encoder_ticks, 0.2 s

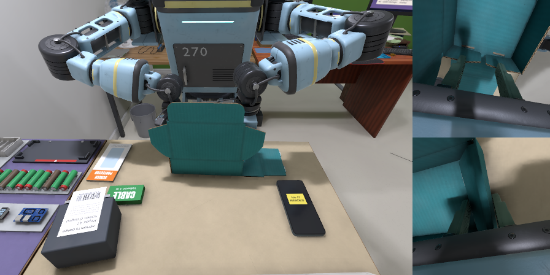R joints 105 31 -103 118 61 -74 94, 429 -87 827, 21 7 -98, -2 -100 -8, 38. L joints 116 31 -105 109 86 -76 -12, 446 111 872, 1 0 -100, -100 1 -1, 51. Torso joints 426. Base. Camera 949 25 1293, -79 -4 -62, -4 100 -1
3243,2403,871,3387,2746,1208,3119,38,3364,2397,850,3291,3021,1186,1915,51,426,0,0,2048

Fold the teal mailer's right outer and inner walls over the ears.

3248,2386,860,3378,2749,1176,3121,31,3356,2397,842,3293,3012,1192,1921,52,425,0,0,2048
